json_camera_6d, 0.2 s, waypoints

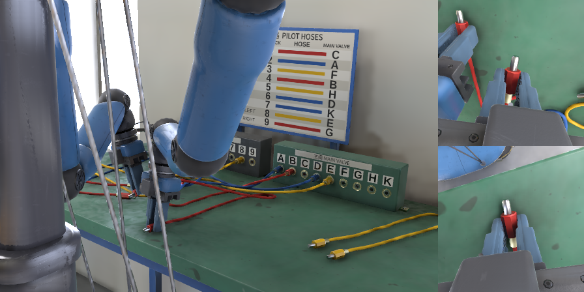R -153 190 1176, -14 98 13, -72 -19 67, 17. L -203 108 1238, 24 95 19, -58 -1 81, 17. Base. Camera 495, 2 -97 -25
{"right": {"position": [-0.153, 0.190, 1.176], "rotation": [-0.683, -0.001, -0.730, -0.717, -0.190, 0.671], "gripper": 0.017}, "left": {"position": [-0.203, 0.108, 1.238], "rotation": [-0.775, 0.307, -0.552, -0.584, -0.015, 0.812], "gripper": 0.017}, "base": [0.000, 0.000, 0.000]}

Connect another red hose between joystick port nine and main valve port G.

{"right": {"position": [-0.152, 0.191, 1.177], "rotation": [-0.684, -0.001, -0.729, -0.716, -0.191, 0.672], "gripper": 0.000}, "left": {"position": [-0.203, 0.107, 1.238], "rotation": [-0.775, 0.308, -0.552, -0.584, -0.014, 0.812], "gripper": 0.000}, "base": [0.000, 0.000, 0.000]}
